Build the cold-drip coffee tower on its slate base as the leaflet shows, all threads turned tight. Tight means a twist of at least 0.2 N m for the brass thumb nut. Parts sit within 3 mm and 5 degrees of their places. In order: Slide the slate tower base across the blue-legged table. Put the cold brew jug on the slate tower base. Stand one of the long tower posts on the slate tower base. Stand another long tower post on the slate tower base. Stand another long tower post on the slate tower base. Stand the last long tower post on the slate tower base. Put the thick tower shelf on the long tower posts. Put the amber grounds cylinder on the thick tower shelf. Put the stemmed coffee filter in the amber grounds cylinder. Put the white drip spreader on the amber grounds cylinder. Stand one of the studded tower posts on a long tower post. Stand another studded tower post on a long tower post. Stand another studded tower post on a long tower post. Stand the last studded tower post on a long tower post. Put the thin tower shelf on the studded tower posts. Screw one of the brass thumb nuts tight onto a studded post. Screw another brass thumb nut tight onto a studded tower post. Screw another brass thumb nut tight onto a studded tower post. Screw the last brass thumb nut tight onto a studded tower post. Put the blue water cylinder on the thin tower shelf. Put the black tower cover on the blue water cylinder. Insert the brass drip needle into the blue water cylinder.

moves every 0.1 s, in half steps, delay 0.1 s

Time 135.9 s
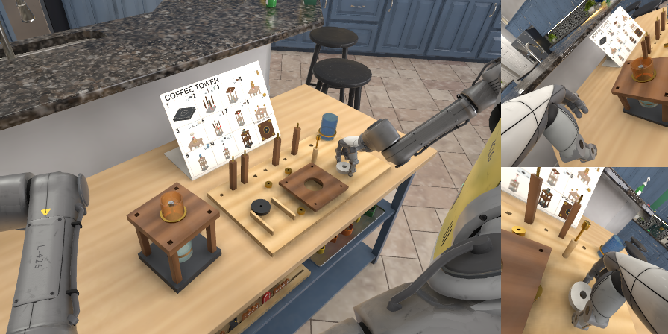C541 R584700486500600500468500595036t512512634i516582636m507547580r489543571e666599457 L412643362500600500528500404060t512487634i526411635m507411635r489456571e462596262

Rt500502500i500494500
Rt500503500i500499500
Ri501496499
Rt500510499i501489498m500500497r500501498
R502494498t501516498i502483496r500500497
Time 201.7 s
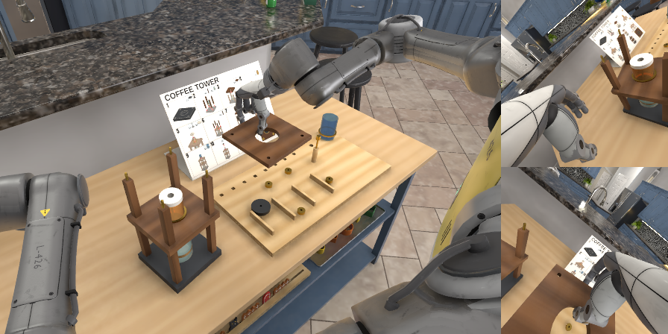C541 R494627437501600500429500570028t513519634i517578635m507549568r489547560e587582469 L412643362500600500528500404060t512487634i526411635m507411635r489456571e463596261

R416462443500496500500t502528494e401490461
R416460441500496502500t502527494e405486457
R416462441500496502500t502527494e409482453
R416462443500496502500t502527494e412482447
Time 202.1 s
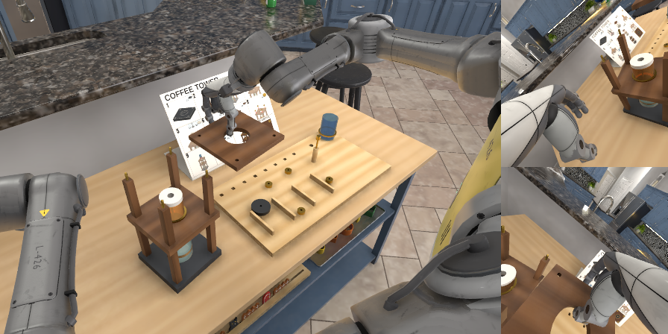C541 R478620427501600500427500569028t513519634i517578635m507549568r489547560e566578460 L412644361500600500528500404060t512487634i526411635m507411635r489456571e463596261

R416462443498496502500t502527494e416478443
R416462443498496502500t502527494
R418464443500496502500t502527494
R420482445500496502500t502527494
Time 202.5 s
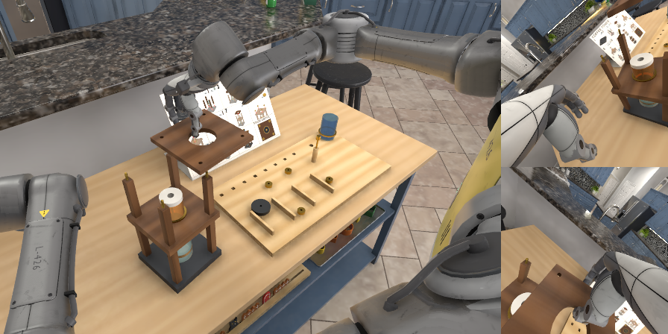C541 R459613414501600500425501567028t513519634i517578635m507549568r489547560e549573448 L412644361500600500528500404060t512487634i526411635m507411635r489456571e463596261

R424510450500496502500t502527494
R447542466t502527494
R473560483t503527494e481528469
R494558498t503527494
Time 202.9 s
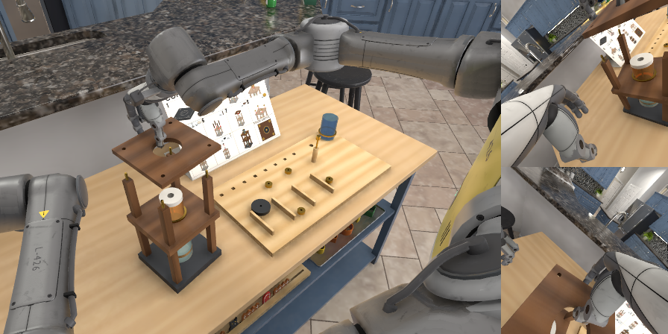C541 R445618405501600500424501565028t513519634i517578635m507549568r489547560e540576437 L411644361500600500528500404060t512487634i526411635m507411635r489456571e463596261

R504542502t503527493
R506524502t503527493
Rt503527494
Rt502527494
